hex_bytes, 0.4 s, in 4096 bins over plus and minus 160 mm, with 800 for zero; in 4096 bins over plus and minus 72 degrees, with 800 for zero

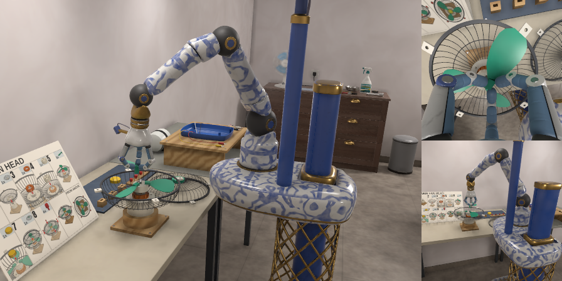R -227 494 1337, -7 100 7, 84 2 55, 16, tips 0 -17 131, 13 8 131, -14 8 132. Base. Camera 682, 1 28 96, 100 -4 0

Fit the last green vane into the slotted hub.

7A08168C87DF7FC819FE2800800800800800800800800800800800800
